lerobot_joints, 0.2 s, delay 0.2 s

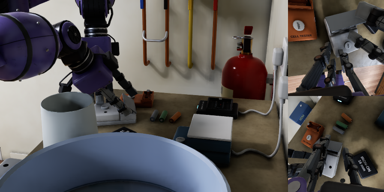R joints 119 54 -82 116 -111 48 -109, 563 141 66, 29 56 -78, 52 -77 -37, 42. L joints 104 100 -73 136 95 -61 91, 470 183 49, 15 -26 -95, 46 -83 30, 17. Torso joints 336. Camera 983 -665 458, -38 84 -38, 92 40 -2
{"right_j1.pos": 118.8, "right_j2.pos": 54.1, "right_j3.pos": -82.2, "right_j4.pos": 116.3, "right_j5.pos": -110.7, "right_j6.pos": 47.6, "right_j7.pos": -109.1, "right_grip.pos": 32, "left_j1.pos": 104.3, "left_j2.pos": 99.7, "left_j3.pos": -72.8, "left_j4.pos": 135.7, "left_j5.pos": 95.0, "left_j6.pos": -61.2, "left_j7.pos": 90.6, "left_grip.pos": 13, "t1.pos": 336.2}

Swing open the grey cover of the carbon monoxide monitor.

{"right_j1.pos": 121.4, "right_j2.pos": 52.6, "right_j3.pos": -82.7, "right_j4.pos": 112.1, "right_j5.pos": -106.4, "right_j6.pos": 47.1, "right_j7.pos": -112.8, "right_grip.pos": 33, "left_j1.pos": 107.4, "left_j2.pos": 99.4, "left_j3.pos": -76.8, "left_j4.pos": 135.5, "left_j5.pos": 94.6, "left_j6.pos": -60.8, "left_j7.pos": 90.6, "left_grip.pos": 13, "t1.pos": 335.5}
